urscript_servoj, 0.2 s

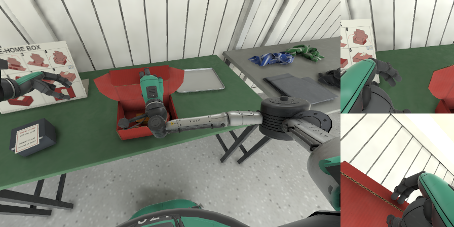R joints 64 31 -94 108 -42 -82 101, 556 -12 229, 89 2 -46, 46 0 89, 27, tips 15 26 124, 24 68 124, 6 69 124, -10 40 63, -22 40 56. L joints 36 68 -32 97 84 -38 33, 579 293 218, 18 -61 -77, -98 -16 -11, 52, tips 15 -12 125, 23 -80 126, 6 -79 125, -10 -40 66, -21 -39 59. Torso joints 289. Base. Head -11 46. Camera 113 -16 560, 62 -14 -77, -20 -98 2
servoj([1.1216, 0.5334, -1.6341, 1.8937, -0.7306, -1.4368, 1.7630]) # right
rq_move(182) # right
set_thumb([0.015, 0.026, 0.124]) # right
set_index([0.024, 0.068, 0.124]) # right
set_middle([0.006, 0.069, 0.124]) # right
set_ring([-0.010, 0.040, 0.063]) # right
set_little([-0.022, 0.040, 0.056]) # right
servoj([0.6294, 1.1808, -0.5616, 1.6975, 1.4698, -0.6642, 0.5834]) # left
rq_move(117) # left
set_thumb([0.015, -0.012, 0.125]) # left
set_index([0.023, -0.080, 0.126]) # left
set_middle([0.006, -0.079, 0.125]) # left
set_ring([-0.010, -0.040, 0.066]) # left
set_little([-0.021, -0.039, 0.059]) # left
set_torso([0.289])
set_base([0.000, 0.000, 0.0000])
set_head([-0.1994, 0.8000])

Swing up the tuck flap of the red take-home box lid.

servoj([1.1560, 0.5604, -1.6317, 1.9842, -0.6859, -1.4757, 1.7116]) # right
rq_move(172) # right
set_thumb([0.015, 0.024, 0.125]) # right
set_index([0.024, 0.070, 0.125]) # right
set_middle([0.007, 0.070, 0.124]) # right
set_ring([-0.010, 0.040, 0.065]) # right
set_little([-0.022, 0.040, 0.057]) # right
servoj([0.6341, 1.1605, -0.5722, 1.7149, 1.3932, -0.6479, 0.7525]) # left
rq_move(136) # left
set_thumb([0.015, -0.015, 0.125]) # left
set_index([0.023, -0.075, 0.126]) # left
set_middle([0.006, -0.075, 0.125]) # left
set_base([0.000, 0.000, -0.0001])
